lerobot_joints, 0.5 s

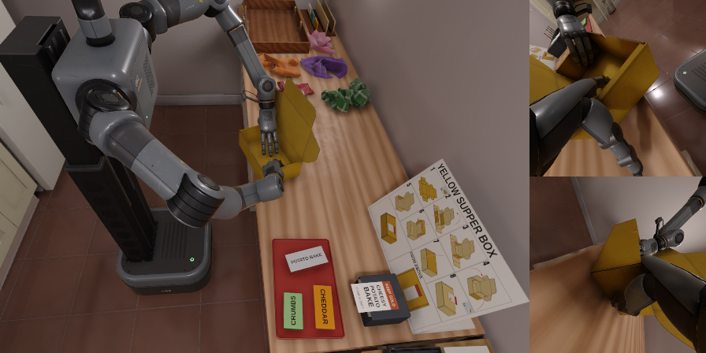R joints 66 60 -110 100 35 16 -13, 536 -76 844, 51 30 -81, -28 94 17, 8, tips 15 36 122, 25 60 123, 6 60 124, -14 63 121. L joints 81 59 -124 89 -26 24 86, 500 157 828, 3 14 -99, -9 99 13, 96, tips 19 30 114, 33 -138 102, 6 -150 104, -21 -138 103. Torso joints 709. Base. Camera 368 -780 1743, 10 62 -78, 99 -8 6
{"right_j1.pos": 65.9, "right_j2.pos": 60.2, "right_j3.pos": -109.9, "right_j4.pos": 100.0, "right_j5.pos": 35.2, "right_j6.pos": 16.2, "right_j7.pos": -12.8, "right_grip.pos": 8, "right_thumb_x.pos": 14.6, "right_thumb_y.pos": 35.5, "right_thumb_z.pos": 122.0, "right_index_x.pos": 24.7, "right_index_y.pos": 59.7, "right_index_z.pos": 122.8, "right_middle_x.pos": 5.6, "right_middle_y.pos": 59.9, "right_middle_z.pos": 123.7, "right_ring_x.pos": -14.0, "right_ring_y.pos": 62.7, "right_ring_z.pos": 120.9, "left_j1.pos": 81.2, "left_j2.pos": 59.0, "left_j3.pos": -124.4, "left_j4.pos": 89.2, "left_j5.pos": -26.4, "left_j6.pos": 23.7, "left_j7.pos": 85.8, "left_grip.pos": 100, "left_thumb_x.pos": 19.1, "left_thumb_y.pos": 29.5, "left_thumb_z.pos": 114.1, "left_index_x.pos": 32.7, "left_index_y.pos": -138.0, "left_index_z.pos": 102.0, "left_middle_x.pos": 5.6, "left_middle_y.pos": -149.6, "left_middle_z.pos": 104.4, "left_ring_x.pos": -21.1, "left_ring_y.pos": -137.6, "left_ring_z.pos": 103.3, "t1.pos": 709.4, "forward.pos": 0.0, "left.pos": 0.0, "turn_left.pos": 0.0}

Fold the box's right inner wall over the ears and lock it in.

{"right_j1.pos": 64.0, "right_j2.pos": 61.0, "right_j3.pos": -108.1, "right_j4.pos": 100.4, "right_j5.pos": 34.9, "right_j6.pos": 16.2, "right_j7.pos": -14.6, "right_grip.pos": 16, "right_thumb_x.pos": 14.2, "right_thumb_y.pos": 31.2, "right_thumb_z.pos": 122.3, "right_index_x.pos": 24.7, "right_index_y.pos": 64.0, "right_index_z.pos": 122.8, "right_middle_x.pos": 5.6, "right_middle_y.pos": 63.1, "right_middle_z.pos": 123.8, "right_ring_x.pos": -14.0, "right_ring_y.pos": 65.9, "right_ring_z.pos": 120.9, "left_j1.pos": 82.6, "left_j2.pos": 57.2, "left_j3.pos": -126.4, "left_j4.pos": 88.0, "left_j5.pos": -27.1, "left_j6.pos": 24.8, "left_j7.pos": 87.5, "left_grip.pos": 100, "left_thumb_x.pos": 19.2, "left_thumb_y.pos": 30.4, "left_thumb_z.pos": 113.9, "left_index_x.pos": 33.0, "left_index_y.pos": -138.1, "left_index_z.pos": 102.0, "left_middle_x.pos": 5.6, "left_middle_y.pos": -144.0, "left_middle_z.pos": 110.0, "left_ring_x.pos": -21.4, "left_ring_y.pos": -137.7, "left_ring_z.pos": 103.2, "t1.pos": 708.4, "forward.pos": 0.0, "left.pos": 0.0, "turn_left.pos": 0.1}
